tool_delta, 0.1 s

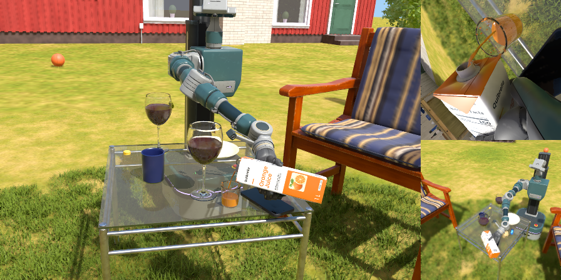R 183 412 903, 28 -24 -93, -21 93 -30, 60, tips 15 10 125, 21 85 125, 4 86 125, -12 85 122, -27 84 109. Camera 973, 1 33 95, 100 -3 0

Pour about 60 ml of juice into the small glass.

R501497501501501502485t502528496i499484499m501490499r500495500l500497500
